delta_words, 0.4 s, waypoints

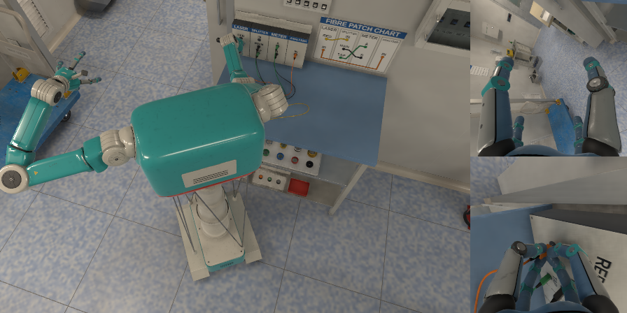R 15 1288 1406, 25 73 63, 86 -47 20, 4, tips 0 -13 121, 6 0 117, 0 4 117, -14 0 122. L -588 936 899, 11 47 88, 91 30 -27, 126, tips 0 73 123, 73 0 123, 0 -73 123, -73 0 123. Base. Camera 1364, -1 87 49, 100 1 0

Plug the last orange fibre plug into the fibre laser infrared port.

R right 5 down 2 away 13 tipaway 5 tipright 1 close 4t500519487i479500484m500482486r530500477 L away 1 B500500500
